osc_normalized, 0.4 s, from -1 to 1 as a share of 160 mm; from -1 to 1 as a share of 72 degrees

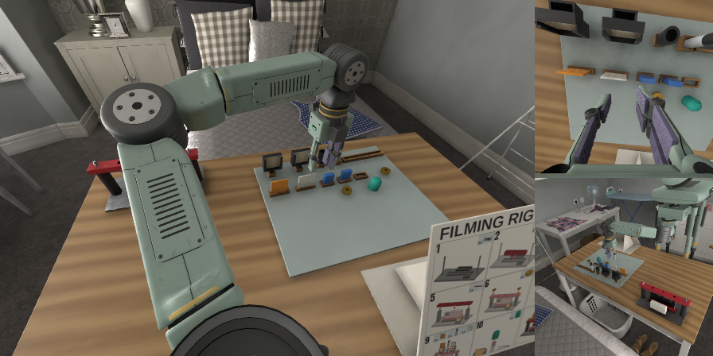R 647 -249 129, 0 0 -100, 17 -99 0, 40. Base. Head -12 46. Camera 235 -16 531, 68 -14 -72, -20 -98 0

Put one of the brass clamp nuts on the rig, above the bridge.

[-0.101, -0.403, -0.200, 0.004, 0.001, 0.072, 0.34, 0.000, 0.000, 0.000, 0.000, 0.000]
